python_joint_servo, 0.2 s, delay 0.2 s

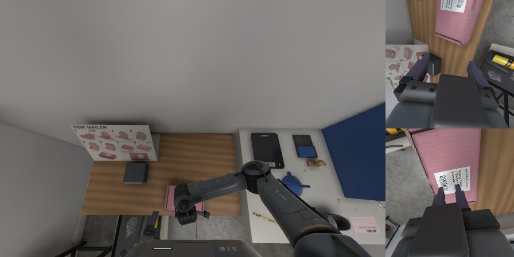R joints 37 3 -107 101 -83 -58 106, 113 25 907, 4 1 -100, 100 -8 4, 28. L joints -54 41 -62 123 64 -12 -82, 40 178 969, 61 -5 -79, -79 8 -61, 93. Torso joints 641. Base. Head 0 69. Camera 216 0 1748, 36 0 -93, 0 -100 0
right.servo_j([0.642, 0.060, -1.868, 1.755, -1.441, -1.017, 1.854])
right.gripper.move(0.028)
left.servo_j([-0.943, 0.718, -1.090, 2.143, 1.115, -0.217, -1.438])
left.gripper.move(0.093)
torso.move(0.641)
base.move(0.000, 0.000, 0.000)
head.move(-0.001, 1.200)

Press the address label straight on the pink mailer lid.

right.servo_j([0.949, 0.112, -2.120, 2.104, -1.339, -0.878, 2.134])
right.gripper.move(0.092)
left.servo_j([-0.942, 0.719, -1.090, 2.142, 1.115, -0.218, -1.437])
head.move(0.000, 1.200)
